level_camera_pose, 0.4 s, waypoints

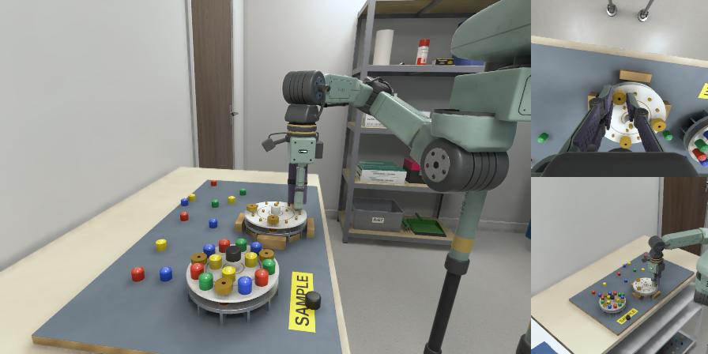R 80 232 606, 0 100 0, 0 0 -100, 22. Base. Camera 315, 1 28 96, 100 -2 0
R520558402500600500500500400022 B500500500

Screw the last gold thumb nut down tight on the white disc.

R520558402500600500419500441000
